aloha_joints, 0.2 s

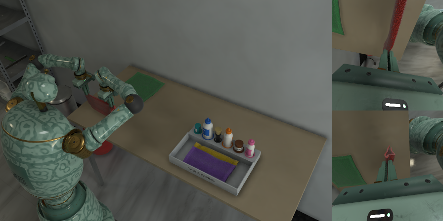R joints 130 29 -96 109 -103 107 -46, 465 -92 178, 1 0 -100, -100 -1 -1, 5. L joints 123 32 -87 111 147 -118 30, 464 108 178, 1 1 -100, -100 0 -1, 4. Torso joints 190. Base. Camera -368 -1187 1379, 55 46 -70, 58 -81 -8
[2.141, 0.559, -1.526, 1.929, 2.566, -2.065, 0.519, 0.04, 2.272, 0.514, -1.680, 1.909, -1.793, 1.870, -0.808, 0.04, 0.190, 0.000, 0.000, 0.000]

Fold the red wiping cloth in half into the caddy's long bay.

[2.218, 0.562, -1.527, 1.949, 2.655, -2.077, 0.548, 0.00, 2.319, 0.523, -1.646, 1.929, -1.750, 1.920, -0.800, 0.06, 0.190, 0.000, 0.000, 0.000]
